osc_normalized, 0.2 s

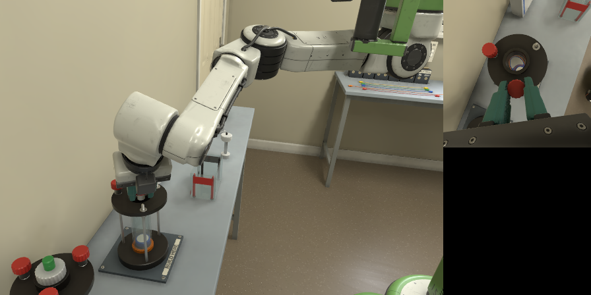R 824 431 225, 29 -40 -87, -81 -58 0, 24. Base. Camera 546 929 619, 20 -86 -46, -97 -25 5

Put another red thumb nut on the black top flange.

[0.003, -0.006, -0.031, 0.000, 0.000, 0.000, 0.60, 0.000, 0.000, 0.000]
